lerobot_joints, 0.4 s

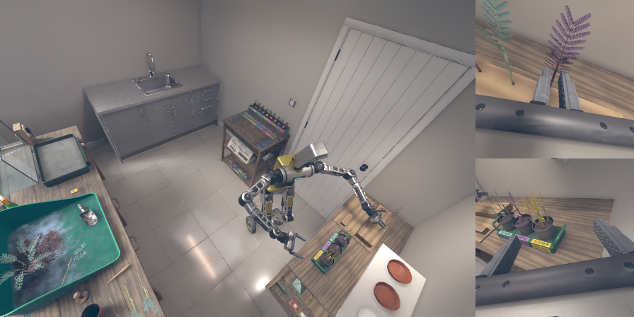R joints 101 66 -114 97 -3 20 -89, 568 -209 187, 61 75 -26, 77 -63 0, 110. L joints 69 70 -84 76 19 -37 -99, 601 587 85, 77 48 -42, 53 -85 0, 13. Torso joints 385. Base. Camera 805 -892 1475, -62 30 -73, 33 94 11
{"right_j1.pos": 101.5, "right_j2.pos": 65.9, "right_j3.pos": -113.6, "right_j4.pos": 96.9, "right_j5.pos": -3.4, "right_j6.pos": 20.4, "right_j7.pos": -88.5, "right_grip.pos": 100, "left_j1.pos": 69.1, "left_j2.pos": 70.1, "left_j3.pos": -83.7, "left_j4.pos": 75.9, "left_j5.pos": 18.8, "left_j6.pos": -37.3, "left_j7.pos": -99.1, "left_grip.pos": 12, "t1.pos": 384.6, "forward.pos": 0.0, "left.pos": 0.0, "turn_left.pos": 0.0}

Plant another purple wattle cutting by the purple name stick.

{"right_j1.pos": 101.5, "right_j2.pos": 65.9, "right_j3.pos": -113.6, "right_j4.pos": 96.9, "right_j5.pos": -3.4, "right_j6.pos": 20.4, "right_j7.pos": -88.5, "right_grip.pos": 100, "left_j1.pos": 69.1, "left_j2.pos": 69.9, "left_j3.pos": -83.6, "left_j4.pos": 75.9, "left_j5.pos": 18.6, "left_j6.pos": -37.9, "left_j7.pos": -98.8, "left_grip.pos": 6, "t1.pos": 384.6, "forward.pos": 0.0, "left.pos": 0.0, "turn_left.pos": 0.0}
